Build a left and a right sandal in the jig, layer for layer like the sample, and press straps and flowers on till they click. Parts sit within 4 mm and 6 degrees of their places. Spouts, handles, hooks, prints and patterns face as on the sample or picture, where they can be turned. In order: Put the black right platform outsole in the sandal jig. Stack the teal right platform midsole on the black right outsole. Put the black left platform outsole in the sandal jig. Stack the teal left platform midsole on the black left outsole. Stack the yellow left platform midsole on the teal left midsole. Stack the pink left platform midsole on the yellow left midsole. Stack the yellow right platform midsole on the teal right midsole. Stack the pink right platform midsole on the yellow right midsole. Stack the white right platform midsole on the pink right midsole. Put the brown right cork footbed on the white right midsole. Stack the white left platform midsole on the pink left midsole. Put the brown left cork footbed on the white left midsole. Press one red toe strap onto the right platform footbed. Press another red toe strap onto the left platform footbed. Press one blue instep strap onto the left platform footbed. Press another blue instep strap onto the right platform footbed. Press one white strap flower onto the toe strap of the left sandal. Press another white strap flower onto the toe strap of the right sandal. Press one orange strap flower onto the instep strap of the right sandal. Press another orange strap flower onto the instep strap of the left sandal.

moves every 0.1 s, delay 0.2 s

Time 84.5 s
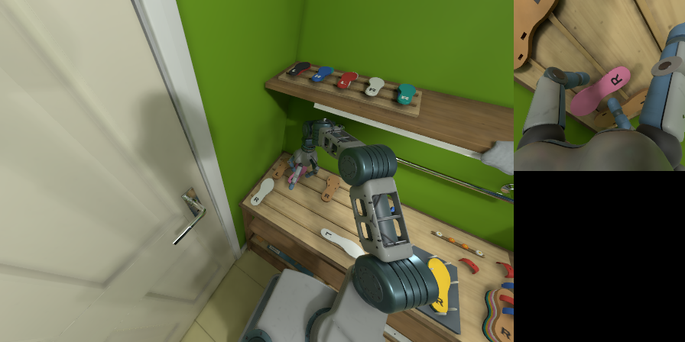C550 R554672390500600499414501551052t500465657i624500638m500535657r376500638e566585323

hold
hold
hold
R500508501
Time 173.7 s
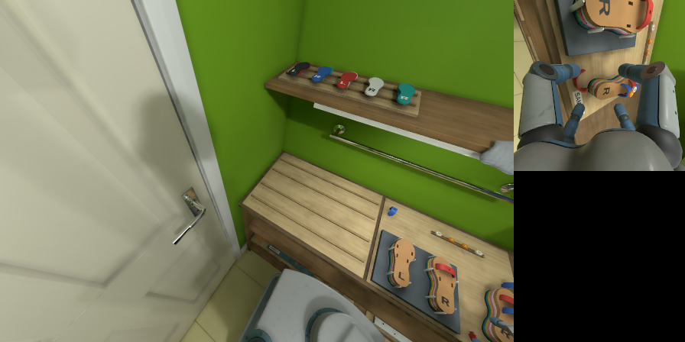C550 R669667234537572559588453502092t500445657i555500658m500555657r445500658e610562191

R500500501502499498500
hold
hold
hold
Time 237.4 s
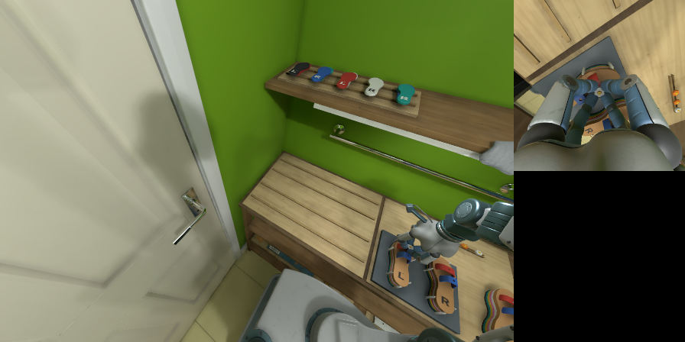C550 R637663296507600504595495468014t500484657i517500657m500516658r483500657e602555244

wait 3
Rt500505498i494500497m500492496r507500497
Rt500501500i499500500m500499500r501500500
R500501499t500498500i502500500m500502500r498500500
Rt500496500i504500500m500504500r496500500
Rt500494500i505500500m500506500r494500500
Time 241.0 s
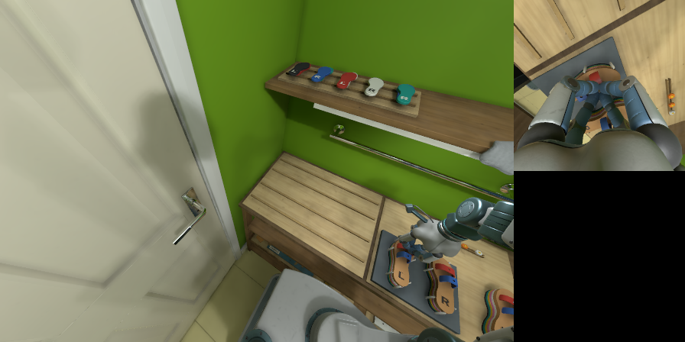C550 R637662296507600504597495475008t500486657i513500656m500513657r488500657e602555243

R500500500i497500498m500496498r503500498
R500499500t500500499i500500499m500499499r500500499
R500498500500499500500t500494500i506500500m500506500r494500500
R500497500499493502500t500491501i510500501m500510501r490500501
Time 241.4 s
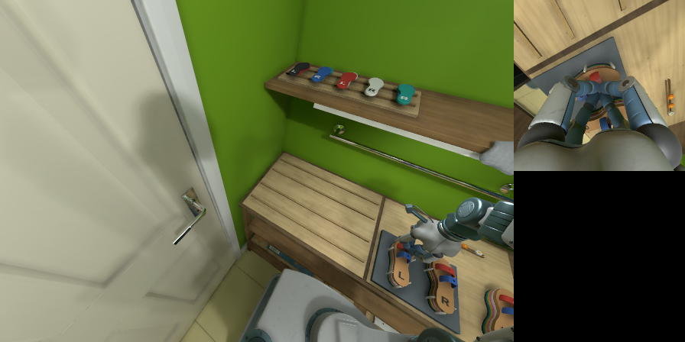C550 R637662295506600503597495476006t500487656i512500656m500512656r488500656e602555243

R501497500498487503500m500509501r490500501
R501499500497485504500i506500501m500506501
R501500500497484504500
R501500500498484502500
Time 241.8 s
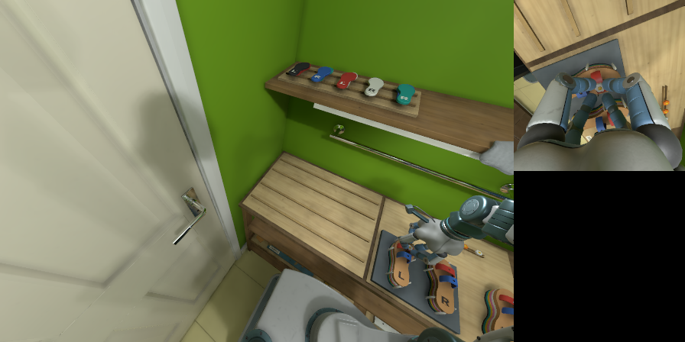C550 R637661295502600501600498491024t500478657i522500657m500521657r479500657e603555244

R500500500499485501500
R500500500500491500500
R500500500500497500500
hold
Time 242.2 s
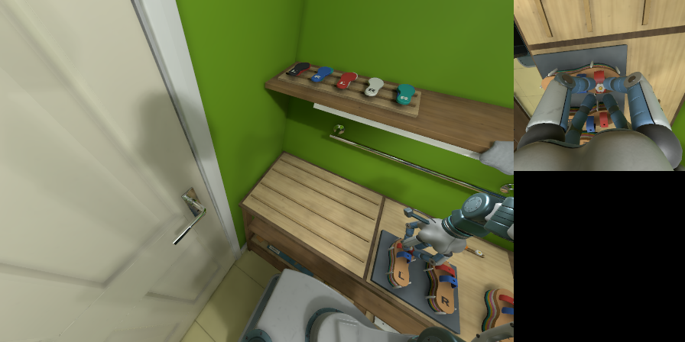C550 R637661295500600500599500511025t500478657i522500657m500522657r477500657e604556245

hold
R500500500500500500500
hold
R500501500
R500503501
R501506501
R501506500
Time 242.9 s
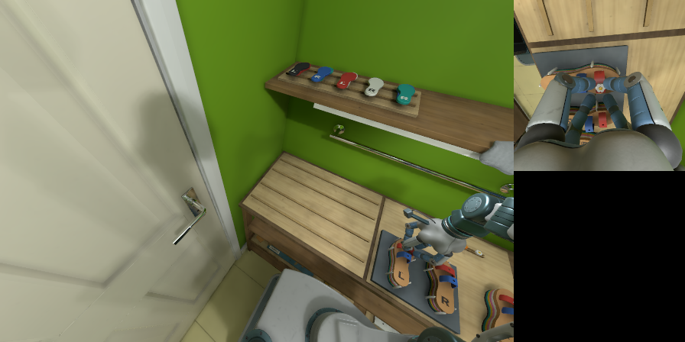C550 R637661296500600500599500511025t500478657i523500657m500522657r477500657e604556245

R500504500
hold
hold
R500500500t500505500i496500500m500495500r504500500
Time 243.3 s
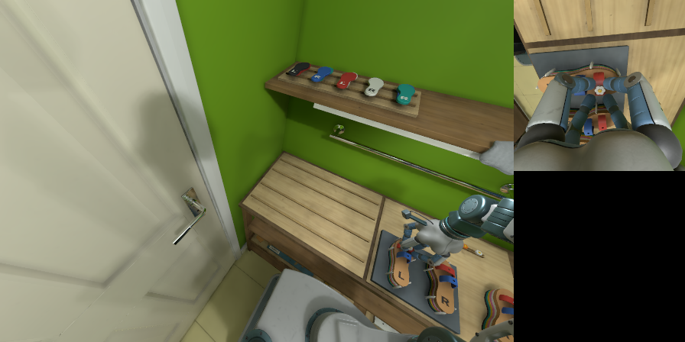C550 R637663296500600500599500511025t500478657i523500657m500522657r477500657e605556246

hold
Rt500505500i496500500m500495500r504500500
Rt500504500i496500500m500495500r504500500
Rt500501500i496500500m500499500r504500500
Ri499500500m500498499r501500500
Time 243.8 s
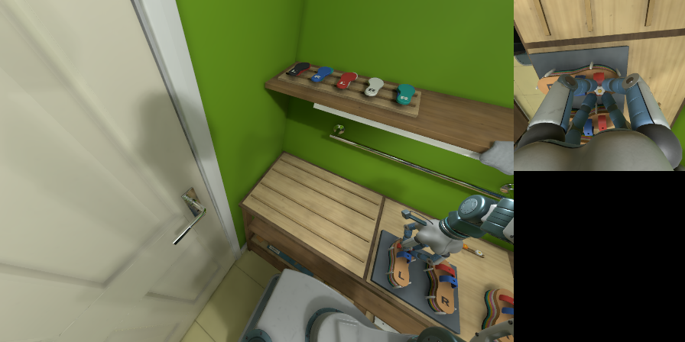C550 R637663296500600500599500511016t500483658i518500657m500518658r482500657e605556246

Rt500504497i495500497m500493496r504500497
Rt500507496i491500495m500488494r508500495
R500501500500499500500t500508496i489500494m500487494r510500495
R500500500500495500500
R500500500500492500500t500504499i495500498m500493497r503500499
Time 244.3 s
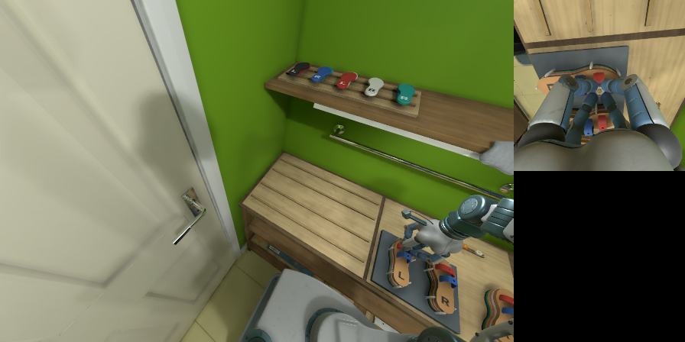C550 R637663296500600500599500512014t500484657i517500657m500516657r484500656e605556246

R500500500500494500500
Rt500503499i496500499m500495498
Rt500501499i498500499m500498499r501500499
Rt500499500i501500500m500501500r499500500
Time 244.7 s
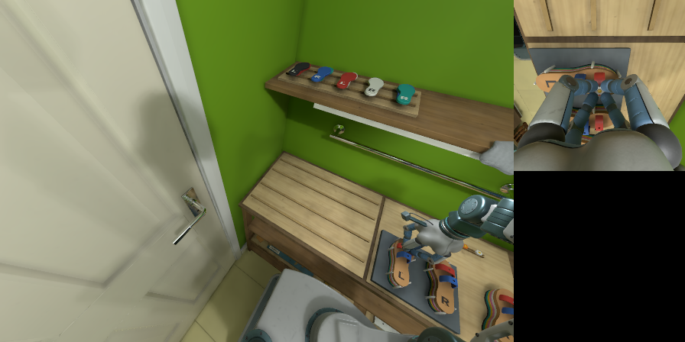C550 R637663296500600500598500520014t500484657i517500657m500516657r484500656e605556246

Rt500497500i503500500m500503500r497500500
Rt500497500i504500500m500503500r497500500
Rt500497499i503500499
Rt500498500i501500500m500503500
Rt500498500i501500500r498500501
Rm500502500r498500501
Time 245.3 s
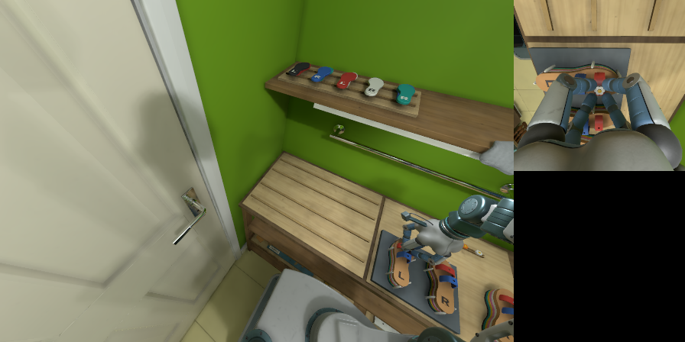C550 R637663296500600500598500520022t500479657i521500657m500521658r480500656e605556246

Ri501500501r498500501
Rr498500501
Rt500499500
Ri501500500r499500500
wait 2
R500497500
R500495500t500504500i495500500m500494500r505500500
R500494500500499500500
R500494500t500504500i495500500
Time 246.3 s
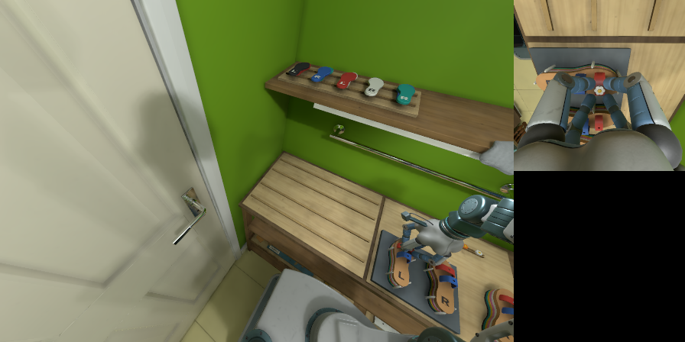C550 R637662296500600500598500520025t500478657i523500658m500522658r478500657e605556246

R500495500t500504500i495500500m500494500r505500500
R500497500t500504500i495500500m500494500r505500500
Rt500504500i495500500m500494500r505500500
R500502500t500504500i495500500m500494500r505500500
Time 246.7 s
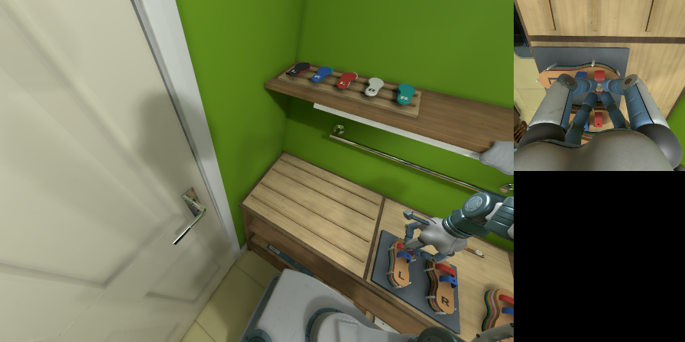C550 R637660296500600500598500520013t500483657i517500658m500515658r484500657e604556245

R500504500t500504500i495500500m500494500r505500500
R500506500t500504500i494500499m500494499r505500499
R500508500t500505500i493500499r506500499
R499509500t500505500r507500499
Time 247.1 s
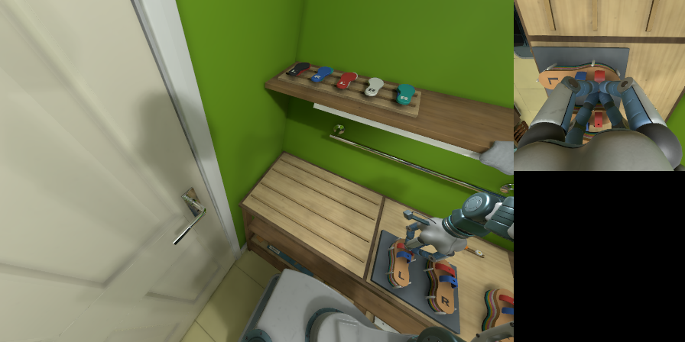C550 R637661296500600500598500520004t500487657i512500658m500511659r488500658e605556246

R499511500t500506500
R499513500t500504497i492500496m500492496r507500496
R500514500t500508495i487500493m500487493r513500493
Rt500511494i482500490m500482491r518500490
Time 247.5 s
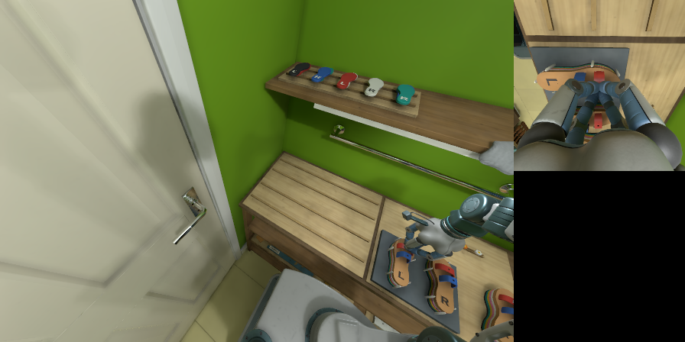C550 R638662296501600500598499520002t500489659i512500660m500510659r489500660e605556246

hold
Rm500482491r517500491
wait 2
R499508499t500508495i486500492m500485492r514500492
R499501499t500499498i497500496m500497496r503500496
R499495500t500489499i510500498m500511498r490500498
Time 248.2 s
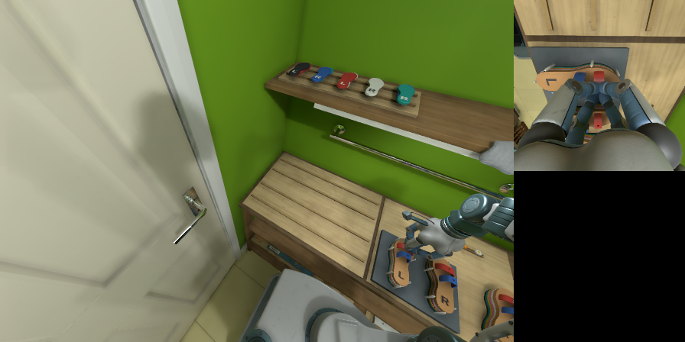C550 R638662296501600501598499520001t500490658i511500659m500509659r489500659e605556246

R501489500t500486500i514500499m500515499r486500499
R510487500t500488501
R521490500
R536498500500500499500
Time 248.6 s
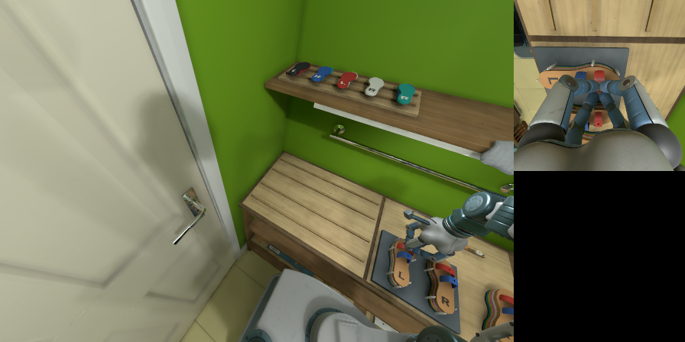C550 R638658296500600500598500521021t500479657i520500657m500519657r480500657e604555245

R547505500500500498500
R552509500499500497500m500501500
R552510501499500497500
R552511501500501497500e529519513
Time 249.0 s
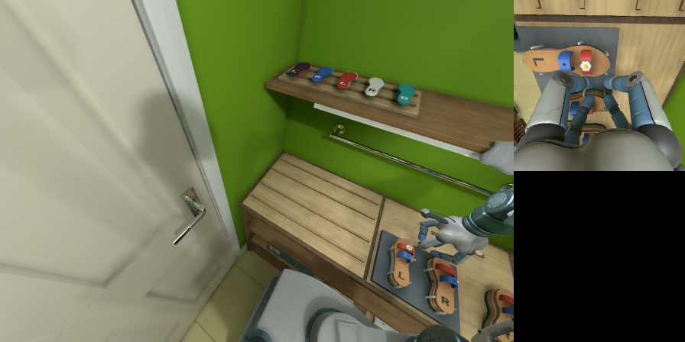C550 R654658296502600500598499520030t500475658i525500658m500524658r475500658e613559250

R552512500500501497500
R553511499500500496500
R552511501500500496500
R552511500499500496500
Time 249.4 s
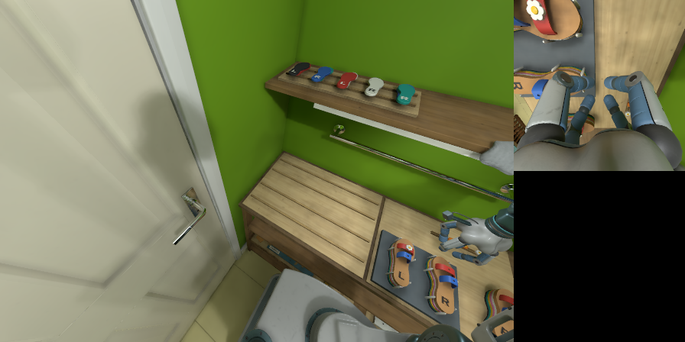C550 R677663296505600499598496520031t500475658i525500658m500525658r475500658e625568256

R552511500
R552511501500500497500
R550511501500501496500
R541509500
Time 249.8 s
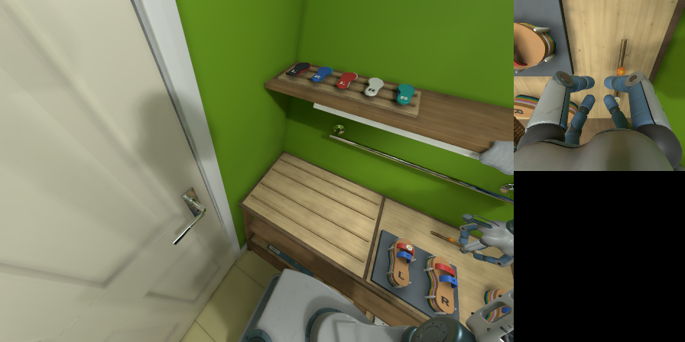C550 R699668296508600498598493520031t500475658i525500658m500525658r475500658e638580262

R529506501500500497500
R515502501
R506500501
R501500501
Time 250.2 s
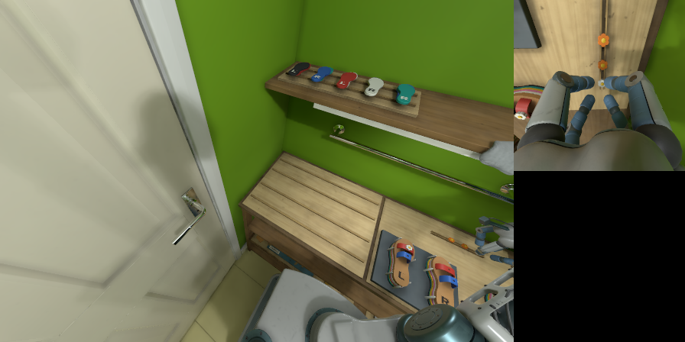C550 R715671296511599498598489519031t500475658i525500658m500525658r475500658e645590266

hold
hold
R501507500
R502515500
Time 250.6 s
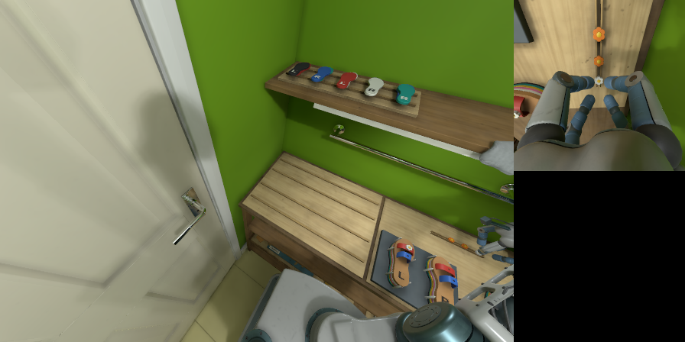C550 R715671296512599498597489519031t500475658i525500658m500525658r475500658e645590266

R501519500
R500518500
R500514500
R500509500
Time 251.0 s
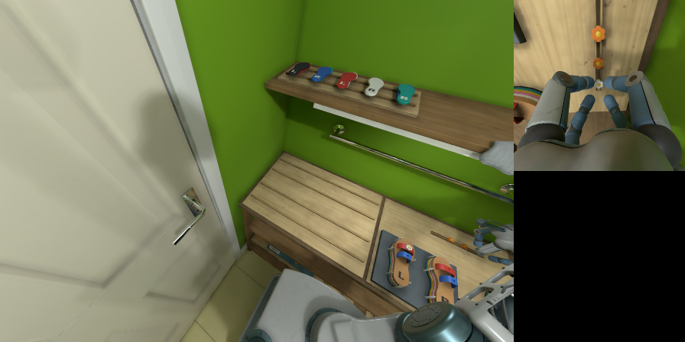C550 R716677296512599498597489519031t500475658i525500658m500525658r475500658e646593267

R500504500
hold
hold
Rt500506500i495500500m500495500r505500500
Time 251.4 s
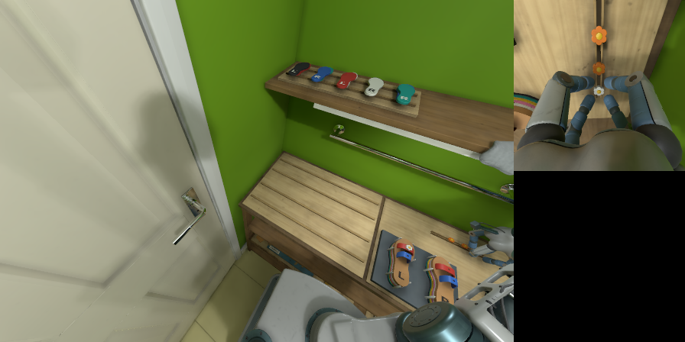C550 R716680296512599498597488519031t500475658i525500658m500525658r475500658e647594267

hold
Rt500506500i495500500m500495500r505500500
Rt500501500i495500500m500495500r505500500
Ri495500500m500495500r505500500
Ri495500500m500495500r505500500
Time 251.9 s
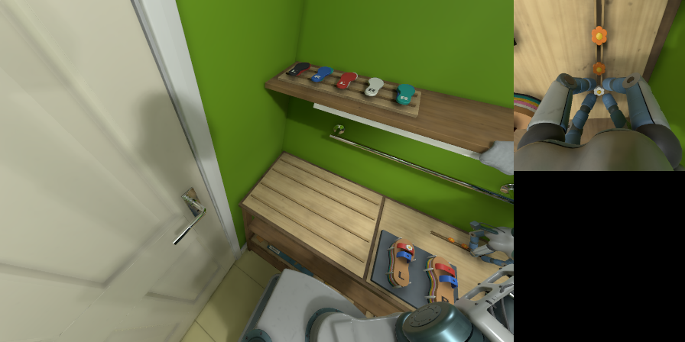C550 R716680296512599498597488519021t500480658i520500658m500520658r480500658e647594267

Ri500500499m500494500r501500500
Rt500503499i497500499m500498499r503500499
Rt500506497i492500496m500494496r508500496
Rt500509496i487500494m500490494r513500494
Rt500509496i486500493m500488493r514500493
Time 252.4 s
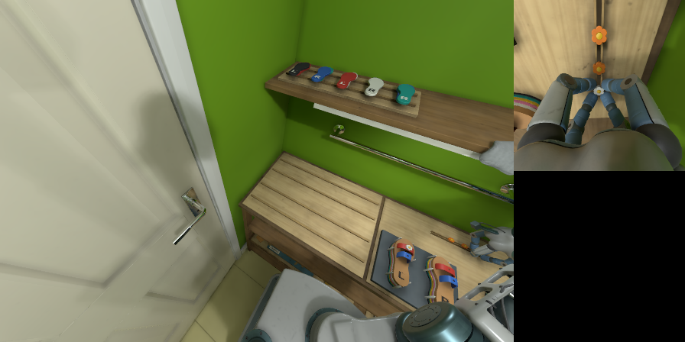C550 R716680296512599498597488519017t500480658i518500658m500516658r482500658e647594267

Rm500489494
hold
hold
R496488499500504500500
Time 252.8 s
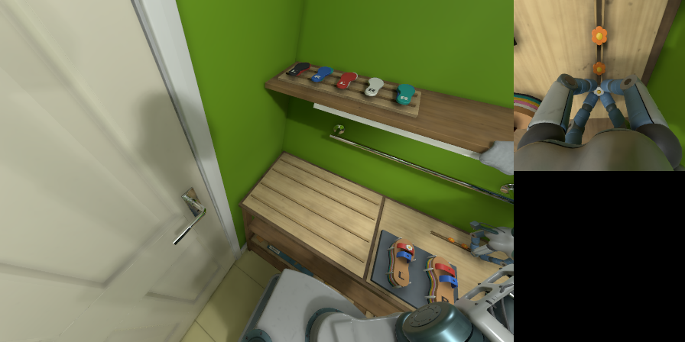C550 R716680296512599498597488519014t500482657i517500657m500515657r484500658e647594267

R489477497500509501500e491484493
R475473492501520501500t500506498i489500495m500491496r511500495
R463477488501530502500t500504498i491500496m500493497r509500496
R457482486501536502500t500505498i489500495m500492496r510500495
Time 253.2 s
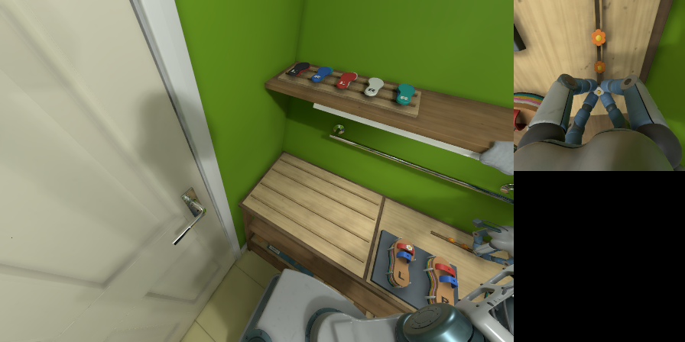C550 R713674295512599497599489510014t500482657i517500657m500515657r484500658e643587264

R456485486501537502500t500506497i488500494m500490495r512500494
R456487486500537502500t500507496i487500493m500489494r513500493
R456487486500537502500
R456488487499537502500t500507497i487500494
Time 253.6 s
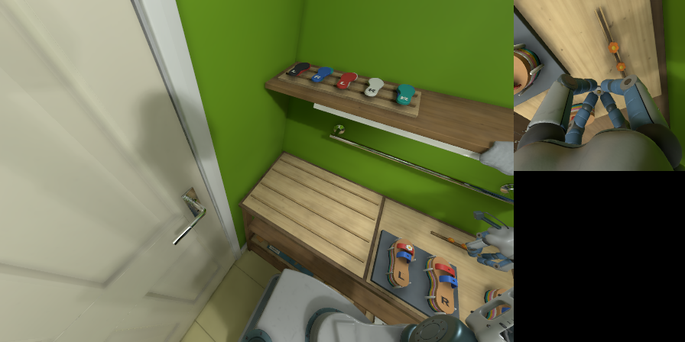C550 R695667289507600494591491459014t500482657i517500657m500515657r484500658e632572258

R456487486499537501500
R456487487498537501500
R457488486498535501500e475484484
R465491489498529501500e480488486
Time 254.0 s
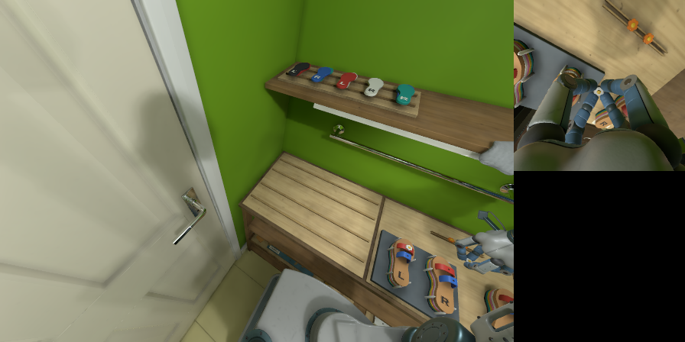C550 R676661283502600491556491418014t500482657i517500657m500515657r484500657e621562252

R475493492498521500500e486492490
R487496497499512500500e492496496
R495499498
hold
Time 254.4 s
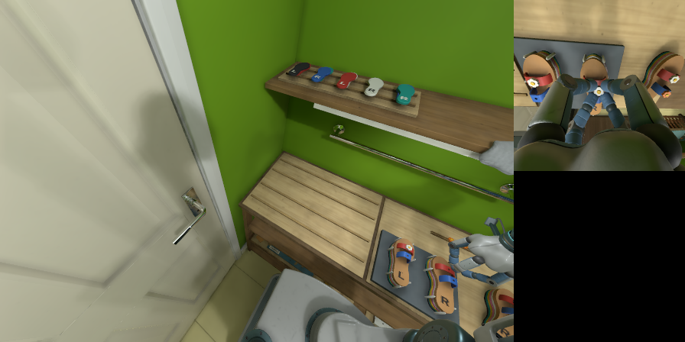C550 R662658279499599488522489403014t500482657i517500657m500515657r484500657e614558247

R500500500
R500499501500500501500
hold
R500500500
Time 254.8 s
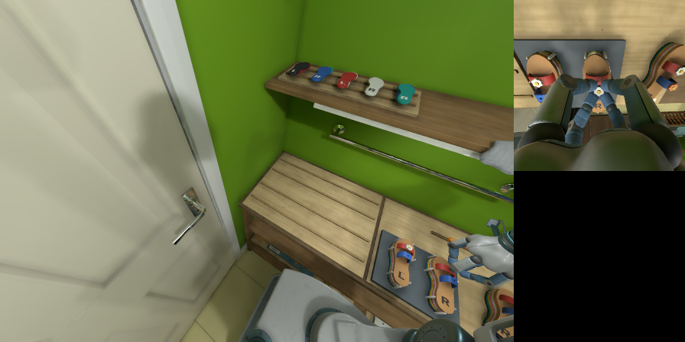C550 R662657278498599488520489403014t500482657i517500657m500515657r484500657e614558247

hold
R500501500
R500505501
R499510501500500499500
R499512501
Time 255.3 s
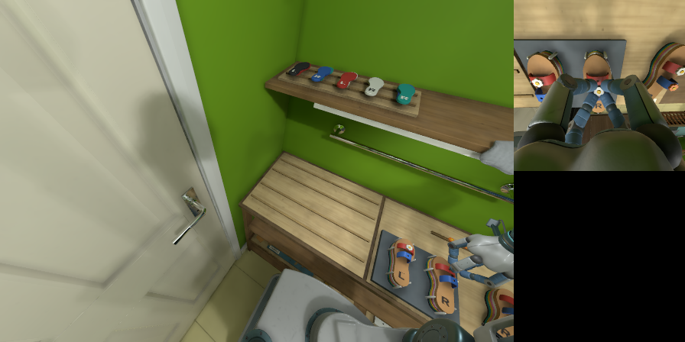C550 R662658279497599488520489403014t500482657i517500657m500515657r484500657e614558248

R499510500
R500507500
R500505500
R500503500
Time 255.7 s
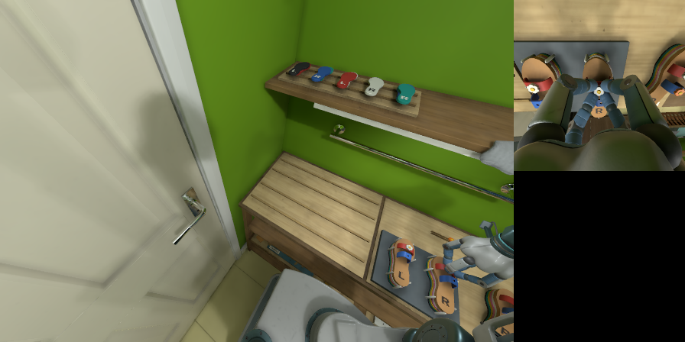C550 R662662279498599488520489403014t500482657i517500657m500515657r484500657e615559249

hold
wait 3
Rt500503499i493500497m500495498r507500497
Rt500499500i499500500m500499500r499500500
Rt500498500i502500500m500502500r498500500
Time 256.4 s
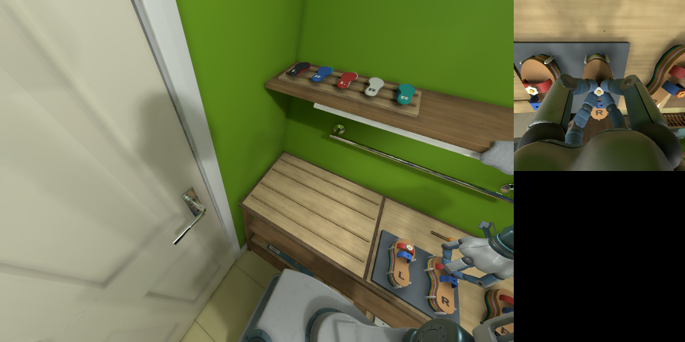C550 R662663279498599489520489403014t500482657i517500657m500515657r484500657e615559249

Rt500496500i504500500m500504500r496500500
Rt500496500i505500500m500505500r496500500
R500501500i504500500m500503500r497500500
Rt500498500
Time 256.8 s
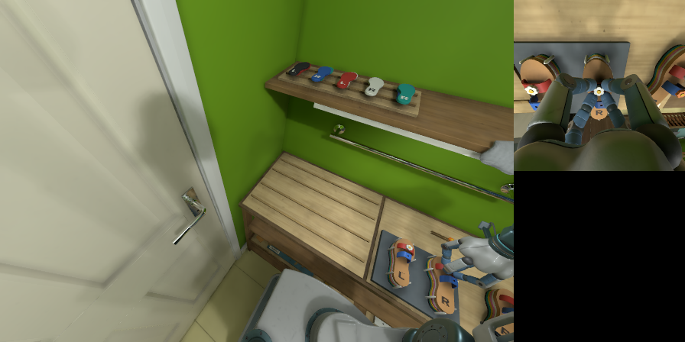C550 R662663279498599489520489403020t500479657i520500658m500518657r481500658e615559249

Rt500499500i502500500m500502500r497500500
Rm500503500
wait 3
R500497500
R500494500501500500500t500504500i494500499m500495500r506500499
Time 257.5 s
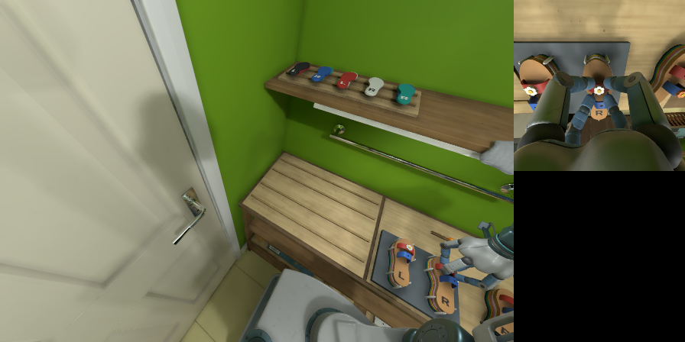C550 R662663279498599488520489403028t500476657i524500658m500523657r476500658e615559249

R500493500504500499500
R500493499506500499500t500504500i494500500r505500500
R499495498507499499500t500504500i495500500m500495500r504500500
R499497499507499499500t500504500i495500500m500495500r504500500
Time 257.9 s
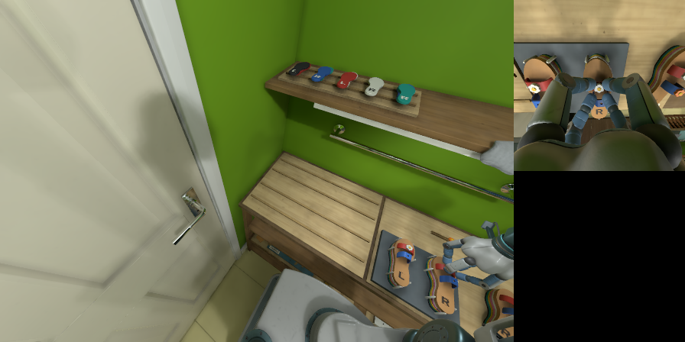C550 R662661279499600493520494402020t500480657i519500657m500519657r481500657e614558246

R499499500505500499500t500504500i495500500m500495500r505500500
R500501499t500505500i495500500m500495500r505500500
R500504500t500504500i495500500m500495500r505500500
R500506500t500505500i495500500m500495500r505500500
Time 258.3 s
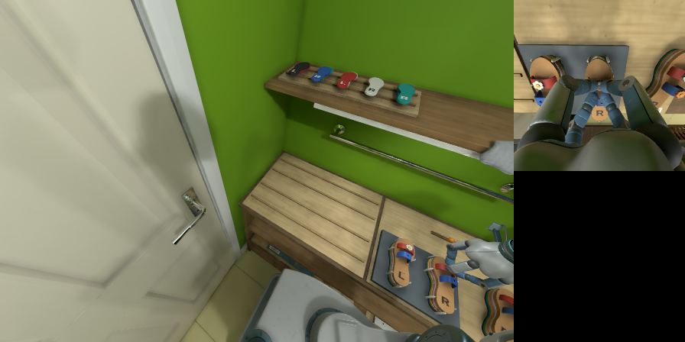C550 R661660279501600500520500402010t500485657i513500658m500514657r486500657e612557242

R500508500t500505500i494500500m500495500r505500500
R500509500t500505500m500494500r506500500
R500511500t500506499i495500499m500494499r506500499
R499513500t500505498i494500497m500493497r507500497
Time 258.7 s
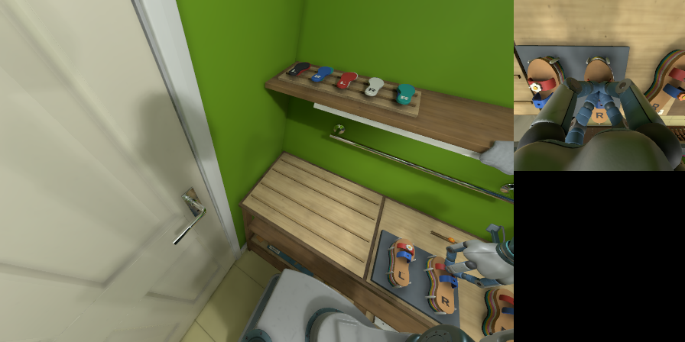C550 R662662279501600501520500402004t500488659i510500659m500512659r488500659e613557243

Rt500509495i487500493m500486492r513500492
Rt500513493i481500490m500480489r519500489
Rt500513493i480500490m500480489r520500489
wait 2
R499507499t500510494i484500491m500484491r515500491
R499501499t500500497i497500495m500496495r503500495
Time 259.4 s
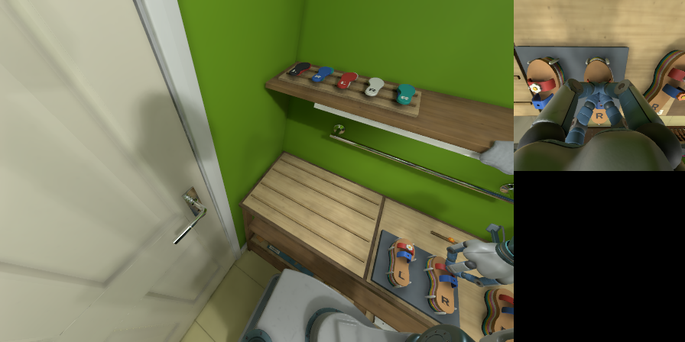C550 R662661279502600501520500402001t500490658i509500658m500510659r490500658e613557243

R499495499t500489499i511500498m500510498r490500498
R500489500500499501500t500486500i515500499m500514499r485500500
R506486503500494500500m500513500r487500501
R514488507500487500500
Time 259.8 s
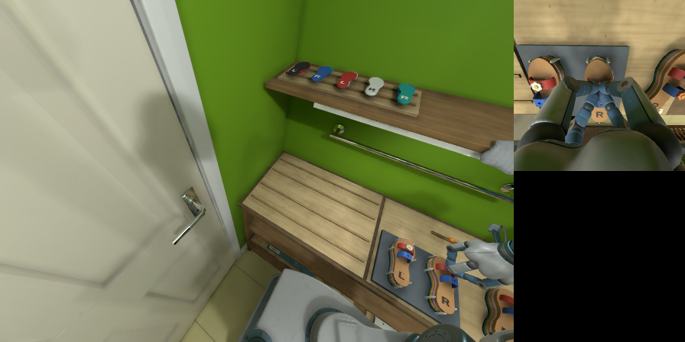C550 R662659279500600500521500402016t500481657i517500657m500517657r483500656e612556242

R524497512500477500500
R531507516500469500500
R535513518499466500500
R536514519499465500500
